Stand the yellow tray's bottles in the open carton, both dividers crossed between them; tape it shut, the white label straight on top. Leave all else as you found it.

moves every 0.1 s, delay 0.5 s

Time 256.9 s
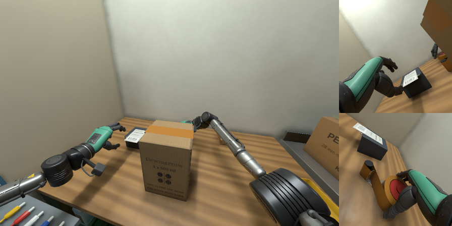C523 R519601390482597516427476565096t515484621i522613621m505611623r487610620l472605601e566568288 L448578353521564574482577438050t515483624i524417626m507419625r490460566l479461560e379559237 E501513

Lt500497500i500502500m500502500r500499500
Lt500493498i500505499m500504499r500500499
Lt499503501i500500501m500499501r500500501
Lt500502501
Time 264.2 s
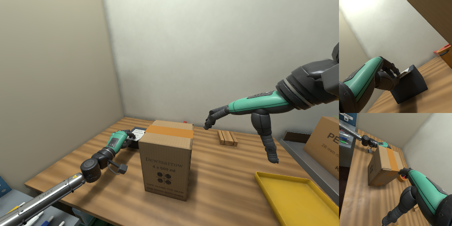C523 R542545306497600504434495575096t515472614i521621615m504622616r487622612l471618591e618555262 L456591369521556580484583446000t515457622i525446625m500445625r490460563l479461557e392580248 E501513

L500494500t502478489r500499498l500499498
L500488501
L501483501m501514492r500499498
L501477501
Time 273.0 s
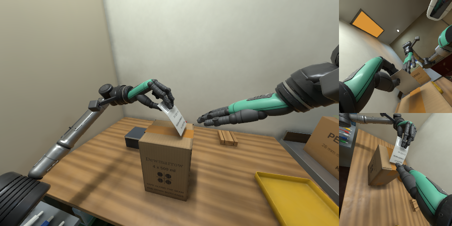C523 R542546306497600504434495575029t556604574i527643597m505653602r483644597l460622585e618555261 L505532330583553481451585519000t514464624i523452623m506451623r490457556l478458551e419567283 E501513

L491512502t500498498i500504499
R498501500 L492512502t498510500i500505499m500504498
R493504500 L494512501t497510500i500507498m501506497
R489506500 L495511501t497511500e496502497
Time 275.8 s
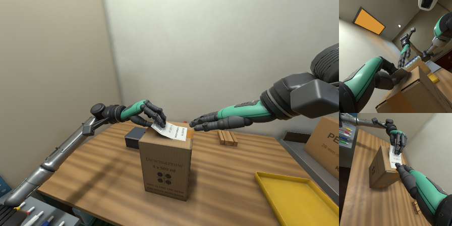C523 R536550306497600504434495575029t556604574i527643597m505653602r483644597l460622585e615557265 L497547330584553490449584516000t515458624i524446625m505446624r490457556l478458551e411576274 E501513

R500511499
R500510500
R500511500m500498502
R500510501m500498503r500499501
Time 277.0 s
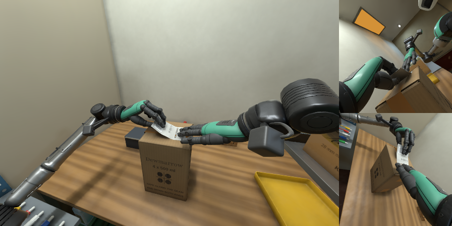C523 R529560307494600508434490574033t556604574i527645595m505658596r483646596l460622585e614562264 L497547330584553490449584516000t514459624i524446625m505447624r490457556l478458551e411576275 E501513

Ri500497503m500492510r500498503 Lt500503500i500497500m500497500
Ri500496504 Lt501507500i500494500m500494500r500501502l500501501
Rm500491510r500497503 Lt501514500i500489501m500489501
Lt501514500i500491501m501491501r500501505l501502505
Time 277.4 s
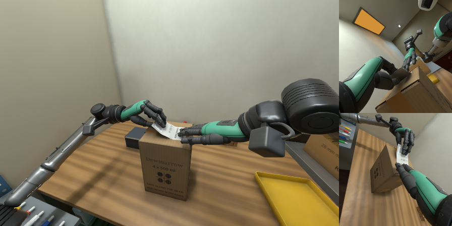C523 R529560307494599508434490574032t556604574i527645595m504657597r482646596l460622585e615562264 L497547330584553490449584516000t514459624i524446625m505446625r490457556l478458551e411576275 E501513

Lt501512500m501494501r500501504l501501503
Ri500496504r499498502 Lt501511500i500498500r500501507l501501506
Rm499490510
Ri500496505m499489511 Lt501510501r500501504l500501504
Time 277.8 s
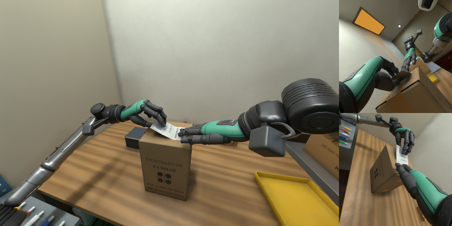C523 R529560307494599508434490574031t556604574i527644596m504656599r482645597l460622585e615562264 L497547330584553490449584516006t514463624i524442624m505442624r490458556l478458551e411576275 E501513

Rm499488512 L497500502t501511501l500500502
Lt501511502
L497500501
Rm500488512 L497500501
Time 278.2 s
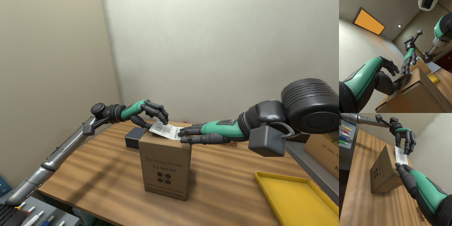C523 R528560307494599508434490574031t556604574i527643596m505656599r483645597l460622585e614562264 L498547330584553490449584516023t515471623i524433625m506433625r490459562l479460556e411576275 E501513

Rm500488512r500498502 L498501502t500509502
Rm500488512 L497501502500500500500t501508502
Ri500497503m500487513 L495501502t500507502
Rr500498503 L494502502
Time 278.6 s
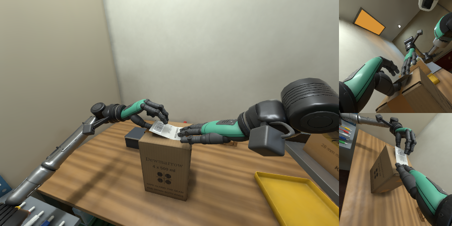C523 R528560307494599508434490574030t556604574i527643597m504655599r482645598l460622585e614562265 L497546330584553490449585516026t515474623i524433625m506433625r490460565l479461559e411576275 E501513

L494502503t500505501
Rr500499502 L494502503
Ri500498503m500486514 L493501503
Rr500500501 L493502503t499505501
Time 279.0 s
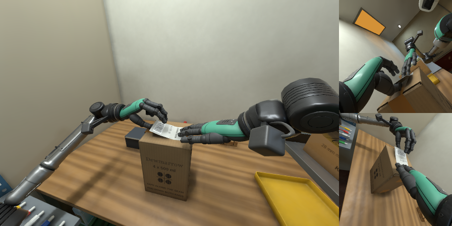C523 R528560307494599509434489574030t556604574i527643597m504655599r482644598l460622585e615562264 L497545330584553490449585516028t516476624i524433625m506433625r490460565l479461560e411576275 E501513

Rm501486514 L493502502
Ri500498502m501486515r501500500 L493502502t499504500
Ri501499501m501485515 Lt500504500
Ri500498502m500484515 Lt500503500
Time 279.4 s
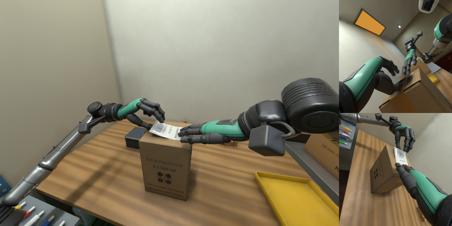C523 R528560307494599509434489574030t556604574i527643597m504655599r482644598l460622585e615562264 L494545330584553490449585516028t516476625i524433625m506433625r490460565l479461560e410576275 E501513

Ri500498501m500484515
Rm500484516
Rm500484516r500500499 L499501502
Rm500483516 L496500502t500503500
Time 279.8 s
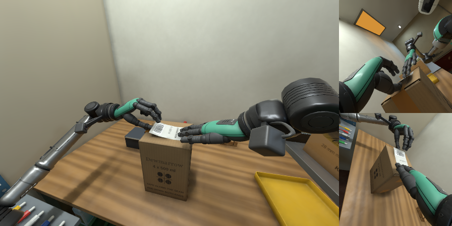C523 R528560307494599509434489574030t556604574i527643598m504655600r482644599l460622585e615562264 L492546331584553490449585516027t515475625i524433625m506433625r490460565l479461560e410575274 E501513

Ri500499502m500484515 L493499502
Rm500483516r499501498 L491499503
R501507499r499501497 L489498503t500501500
R501500499m500483516r499501497 L485495503e493493499
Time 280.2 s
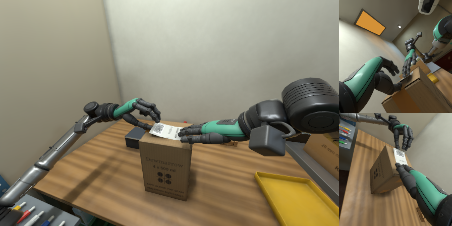C523 R528560307494599509434489574029t556604574i527643597m504655600r483644599l460622585e615562264 L491546331584553490449585516027t515475625i524433625m506433625r490460565l479461560e410575274 E501513

R500492500r500502496 L480492504t500498500
R498487500i500500499r500503494 L478491504
R494486500i500501498m500485512r500503496 L478489504500499500500t500498500
R486491502i500502498 L478483508499494501500
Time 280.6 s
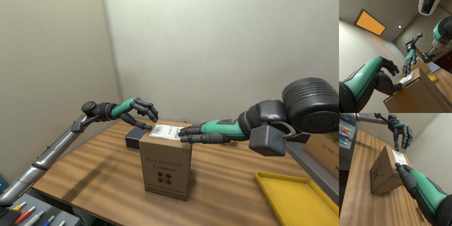C523 R528559307494599509434489574029t556604574i527642598m504654601r483643600l460622585e615562264 L489545331584553490449585516028t515476625i524433625m506433625r490460565l479461560e409575274 E501513

R479497505 L477475512498488501500t500499500
R481504505m501500500 L477472515497485501500
R488509502m501502498 L478471515497484501500
R495513501m502504497 L479471515497484502500e484482493
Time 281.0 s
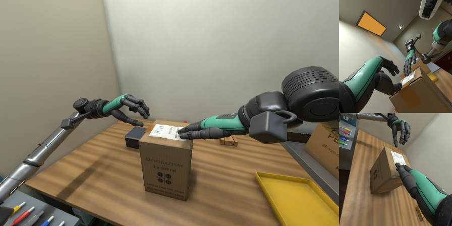C523 R528556307495600506434492575024t556604574i527642599m504646610r482643600l460622585e612560267 L481543332584553490449585516027t515475625i524433625m506433625r490460565l479461560e406572273 E501513

R499515501m502503498 L479472515497484502500e485481493
R499518501m503504498 L477473516497484501500e487482493
R499517501m502501499 L478474516498485501500
R499514501m502501499 L486484511499490501500
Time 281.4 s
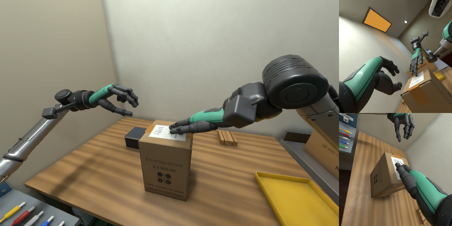C523 R521554309496600505434494575021t556604574i527644597m503637616r482643600l460622585e606558274 L471534338584554500446584506026t515474625i524433625m506433625r490460565l479461560e402568271 E501513

Rm503500501r500502497
hold
Rr500502498
Rm502495505
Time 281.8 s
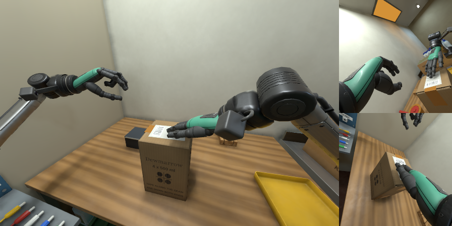C523 R520558309495600508434491575027t556604574i527644597m504649607r482643600l460622585e606561274 L462522345581556517445583490026t515474625i524433625m506433625r490460565l479461560e396560269 E501513

Rm501494506r500501497
Rm501493507 L499501502
Rm501495505r500500498 L499502503
Rm501492508r500500498
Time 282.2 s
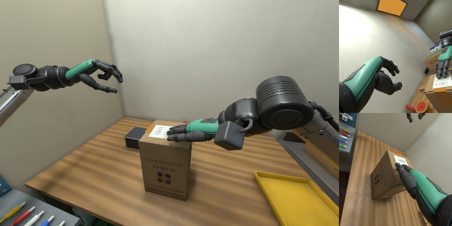C523 R520560309494599508434490575031t556604574i527644597m505656599r483644599l460622585e607562272 L459518348578558524445582484026t515474625i524433625m506433625r490460565l479461560e394557269 E501513

Rm501495504r500501497 L499501502
Rm501491508r500501496
Rm501495503r500502495
R500503501m501492506r499503494
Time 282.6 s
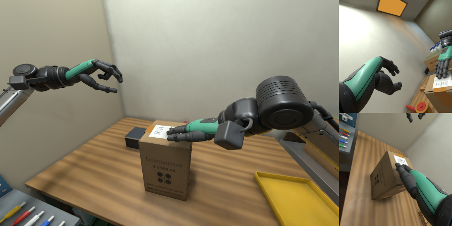C523 R520559309494599508434490575030t556604574i527644597m505655600r482645598l460622585e607562272 L459518348578557524445582484026t515474625i524433625m506433625r490460565l479461560e394557269 E501513

R500495500m501495504r500501499
R498488500m501494506r500500502
R495485500r500498504
R488488502m500500501r500498503
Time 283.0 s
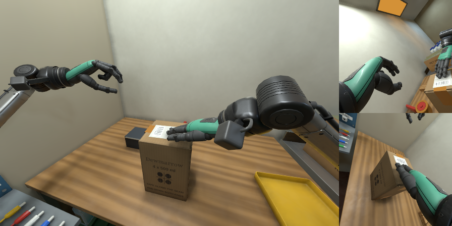C523 R520559309494599508434490575030t556604574i527644597m505655600r482645598l460622585e607562272 L458518348578557524445582484026t515474625i524433625m506433625r490460565l479461560e395557269 E501513

R480494503m499503499
R479500504m499504498
R484505503
R491509502
